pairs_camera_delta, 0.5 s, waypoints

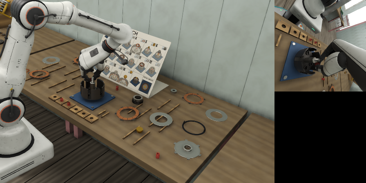R -225 -66 1453, -16 55 82, -93 19 -31, 0, tips 22 51 176, 23 80 177, 10 64 89, -14 60 80, -31 59 72. Base. Camera 802, 7 -86 -51

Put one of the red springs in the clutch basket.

position x=+0 y=+2 z=+2 rotation rx=+0.7 ry=+0.2 rz=-0.2 grip=-1 thumb thumb_x=+1 thumb_y=+9 thumb_z=-2 index index_x=+1 index_y=-8 index_z=-3 middle middle_x=+0 middle_y=+0 middle_z=+0 ring ring_x=+0 ring_y=+0 ring_z=+0 little little_x=+1 little_y=+0 little_z=+0 | base forward=+0 left=+0 turn_left=+0.0
